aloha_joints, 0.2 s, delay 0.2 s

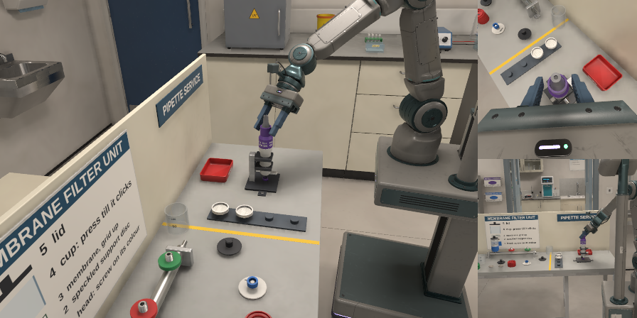R joints -23 11 6 114 52 27 105, 496 333 183, 31 60 -73, 89 -47 0, 48. Torso joints 423. Camera 253 1235 612, 30 -82 -49, -95 -33 -3
[-0.403, 0.192, 0.105, 1.996, 0.911, 0.471, 1.825, 0.44, 0.423]

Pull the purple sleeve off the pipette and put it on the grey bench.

[-0.409, 0.182, 0.097, 1.987, 0.888, 0.484, 1.852, 0.00, 0.423]
